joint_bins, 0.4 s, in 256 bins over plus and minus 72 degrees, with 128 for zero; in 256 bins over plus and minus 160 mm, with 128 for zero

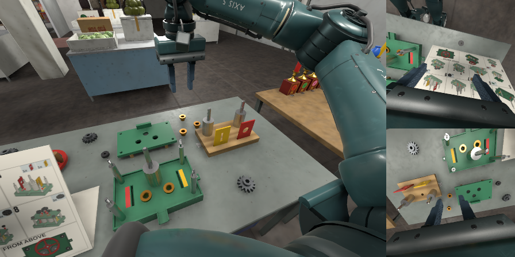R joints 110 31 -86 87 -76 103 57, 488 -138 1128, 6 0 -100, 0 100 0, 38. L joints 110 78 -84 131 111 -107 56, 300 301 1070, 0 1 -100, 0 100 1, 110. Torso joints 379. Base. Head -21 41. Camera 108 -30 1314, 70 -26 -66, -35 -94 0

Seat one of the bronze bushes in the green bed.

124 134 125 102 120 131 95 89 128 128 128 128 128 128 128 255 128 128 128 128 128 128
